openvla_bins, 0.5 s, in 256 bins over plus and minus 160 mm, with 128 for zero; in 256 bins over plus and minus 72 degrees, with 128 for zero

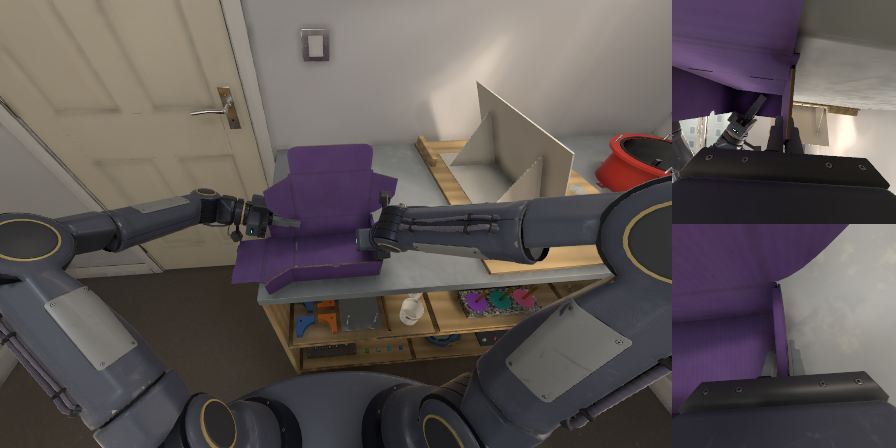R 99 55 673, -4 21 98, 100 -5 6, 10. L -108 -6 675, 94 16 30, -10 -71 69, 2. Base. Head -4 48. Camera 559, 0 -67 -74

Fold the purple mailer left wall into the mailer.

128 128 128 128 128 128 16 101 122 118 128 128 128 41 128 128 128 128 128
